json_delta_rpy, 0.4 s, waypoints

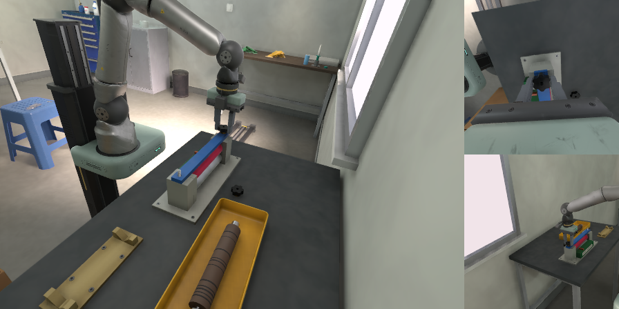R 479 36 930, 0 0 -100, 100 -5 0, 35. Camera 738 -616 1270, -27 80 -53, 92 37 10

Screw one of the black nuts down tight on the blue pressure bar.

{"arm": {"position": {"x": 0.3, "y": 1.0, "z": -1.5}, "rotation": {"roll": 0.0, "pitch": 0.0, "yaw": -46.2}, "grip": 0.00}}
